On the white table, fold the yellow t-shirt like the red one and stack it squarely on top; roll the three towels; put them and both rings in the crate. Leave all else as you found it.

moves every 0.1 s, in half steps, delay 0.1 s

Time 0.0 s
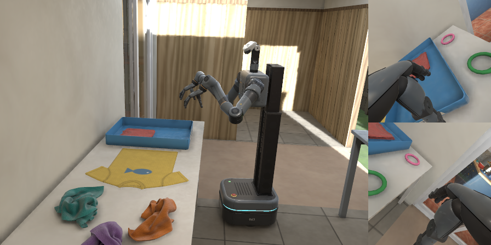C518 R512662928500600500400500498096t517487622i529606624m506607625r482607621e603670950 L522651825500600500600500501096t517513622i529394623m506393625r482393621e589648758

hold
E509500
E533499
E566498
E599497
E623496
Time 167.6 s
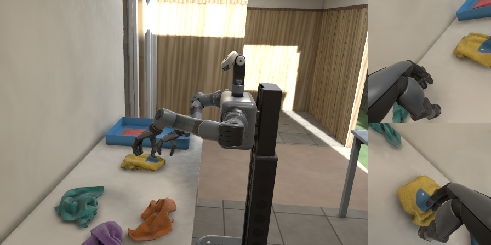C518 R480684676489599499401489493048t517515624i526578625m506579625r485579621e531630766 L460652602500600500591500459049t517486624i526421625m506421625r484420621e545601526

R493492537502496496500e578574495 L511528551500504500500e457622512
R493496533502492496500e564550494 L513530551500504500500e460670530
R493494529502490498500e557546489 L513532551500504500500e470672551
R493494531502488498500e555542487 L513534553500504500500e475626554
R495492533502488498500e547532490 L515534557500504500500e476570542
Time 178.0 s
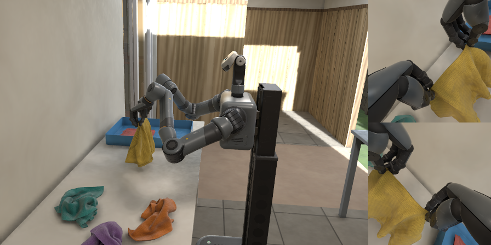C518 R448633692500600500401500485000t517547620i525559625m506549622r487549621e518641751 L444633656500600500593500464000t517456621i525441625m506443624r487449621e493638577

hold
hold
hold
hold
hold
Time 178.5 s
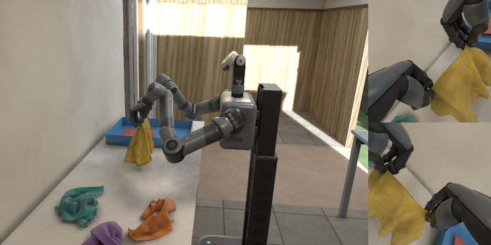C518 R448633692500600500401500485000t517547620i525559625m506549622r487549621e518641751 L444633656500600500593500463000t517456621i525441625m506443624r487449621e493638577

hold
hold
hold
hold
hold
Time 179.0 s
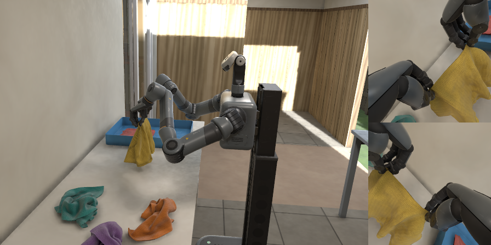C518 R448633692500600500401500485000t517547620i525559625m506549622r487549621e518641751 L444633656500600500593500464000t517456621i525441625m506443624r487449621e493638577

hold
hold
hold
hold
hold
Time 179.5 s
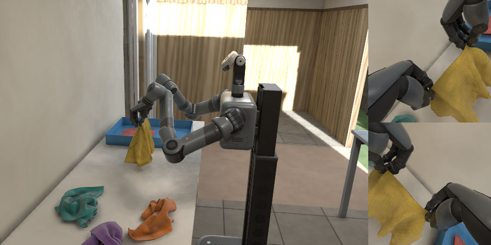C518 R448633692500600500401500485000t517547620i525559625m506549622r487549621e518641751 L444633656500600500593500464000t517456621i525441625m506443624r487449621e493638577

hold
hold
R482498502 L482498502
R464496503 L464496503
R456498504 L456496504
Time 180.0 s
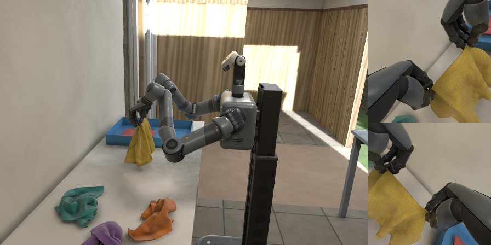C518 R445633693500600500401500485000t517547620i525559625m506549622r487549621e518641750 L442633656500600500593500464000t517456621i525441625m506443624r487449621e493638578

R456498504 L456498504
R458494504 L458496504
R460494504 L460496504
R458496504 L458496504
R456498504 L458498504
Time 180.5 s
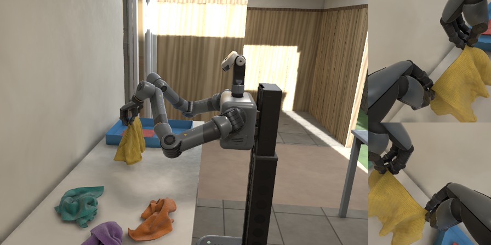C518 R434632694500600500401500485000t517547620i525559625m506549622r487549621e513637747 L430632657500600500593499463000t517456621i525441625m506443624r487449621e490634581

R456498504 L458496504
R458494504 L458496504
R460494504 L458496504
R460496504 L458496504500498502500
R458496504 L458496504
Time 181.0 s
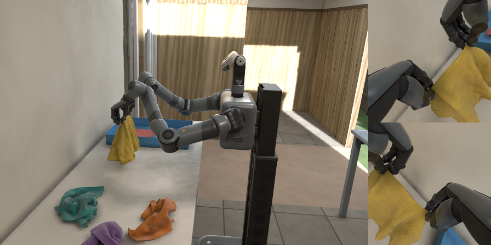C518 R422631695501600500401501485000t517547620i525559625m506549622r487549621e508633743 L419631658501600500593499464000t517456621i525441625m506443624r487449621e488630585

R460498504 L462498503
R476506502 L476506502
R494514501 L492514501
R502518500 L502518500
R502518500 L502518500
